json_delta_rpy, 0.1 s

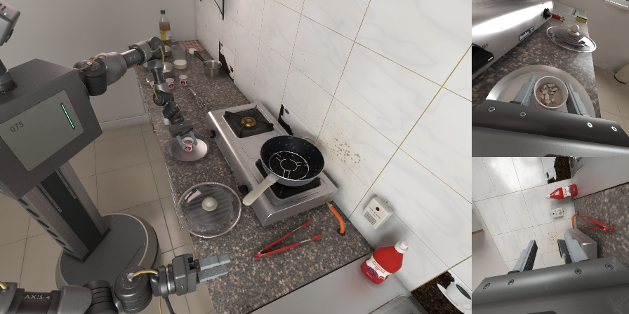R 778 -120 244, 77 64 -7, -4 -6 -100, 55. L 365 425 44, 74 -52 -42, -57 -82 0, 54. Camera 862 -353 866, -22 68 -70, 93 36 6

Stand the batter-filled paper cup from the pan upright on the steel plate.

{"left": {"grip": 0.76}}
